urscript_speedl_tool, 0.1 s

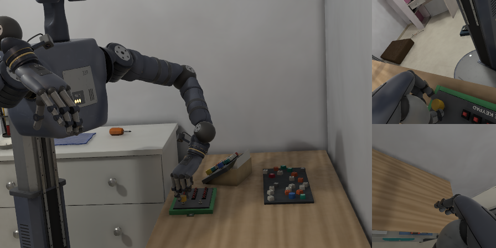R -286 233 1178, 0 100 0, 85 0 -52, 96, tips 15 -12 123, 21 106 124, 4 106 125, -13 107 122, -28 104 102. L -55 625 1822, 0 100 0, 72 0 69, 7, tips 15 -32 124, 16 -64 126, 7 -44 67, -10 -41 59, -21 -41 54. Base. Camera 675, -2 21 98, 100 7 0

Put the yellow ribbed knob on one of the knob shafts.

speedl(in_tool([0.000, 0.000, 0.000, 0.00, 0.00, 0.00]), a=5) # right
rq_move(0) # right
set_thumb([0.000, 0.000, 0.000]) # right
set_index([0.000, 0.000, 0.000]) # right
set_middle([0.000, 0.000, 0.000]) # right
set_ring([0.000, 0.000, 0.000]) # right
set_little([0.000, 0.000, 0.000]) # right
speedl(in_tool([0.000, 0.000, 0.022, 0.00, 0.00, 0.00]), a=5) # left
rq_move(255) # left
set_thumb([0.000, 0.000, 0.000]) # left
set_index([0.000, 0.000, 0.000]) # left
set_middle([0.000, 0.000, 0.000]) # left
set_ring([0.000, 0.000, 0.000]) # left
set_little([0.000, 0.000, 0.000]) # left
set_base([0.000, 0.000, 0.00])
